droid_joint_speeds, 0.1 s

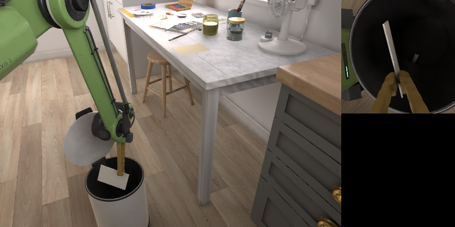R joints -6 78 164 -2 110 -96, 657 64 378, -36 -6 -93, 91 21 -36, 1. Torso joints 143. Camera 32 -435 1171, 77 33 -55, 38 -93 -2

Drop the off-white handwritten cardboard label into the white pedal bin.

[0.00, 0.00, 0.00, 0.00, 0.00, 0.00, 0.58, 0.000]
